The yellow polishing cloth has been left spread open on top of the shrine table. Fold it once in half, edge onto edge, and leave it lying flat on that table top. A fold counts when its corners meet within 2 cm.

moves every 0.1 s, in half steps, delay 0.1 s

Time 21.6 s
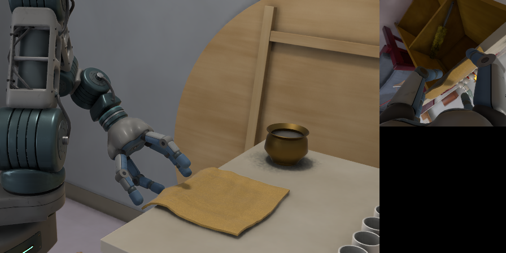C521 R493625508563564456552423463078t500486658i580500658m500583657r420500658e437529503

R509536495i495500500r505500500
R515532489i495500500r505500500
R520522484i495500500r505500500
R523508481i495500500
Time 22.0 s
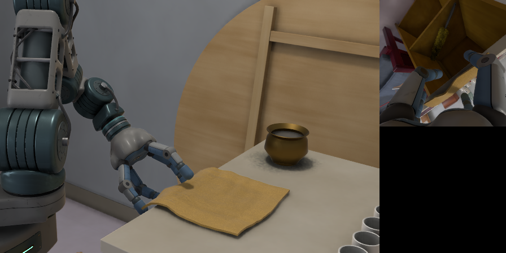C521 R497632506563565456553424463078t500486658i574500658m500583657r427500658e439532506

R519494486
R510482491
R503476497
R501472498
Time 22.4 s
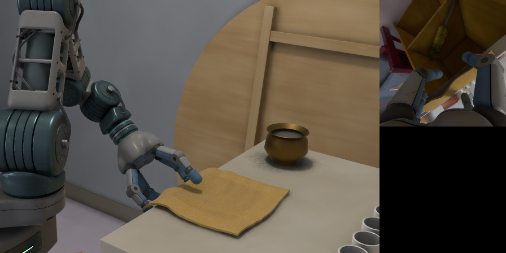C521 R499629504562565456553424463078t500486658i571500658m500583657r429500658e441530502

R500470500
R502470501
R503472497
R504476495
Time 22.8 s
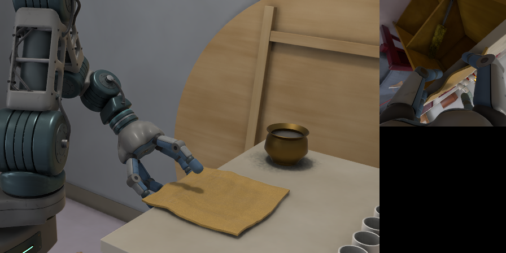C521 R500623504562565457553424463078t500486658i571500658m500583657r429500658e440528498

R506480496
R506484496
R505488498
hold
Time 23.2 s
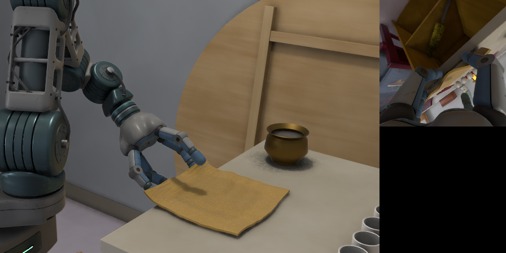C521 R501619503562565456553424463078t500486658i571500658m500583657r429500658e440527495

hold
hold
Rt500502500m500489502
Rm500486503
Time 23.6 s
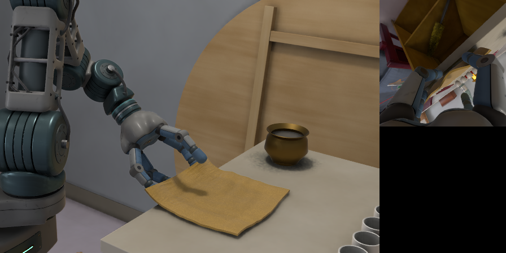C521 R501619503562565456553424463076t500487658i571500658m500581658r429500658e440527495

Rm500487503
Rm500489502
Rm500490502
Rm500490502
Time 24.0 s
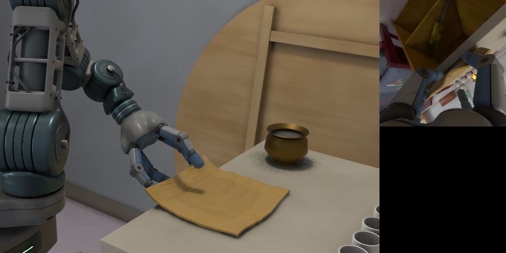C521 R501619503562565456553424463059t500488658i571500658m500566661r429500658e440527495

Rm500490502
Rm500490501
Rm500489501
Rm500489501
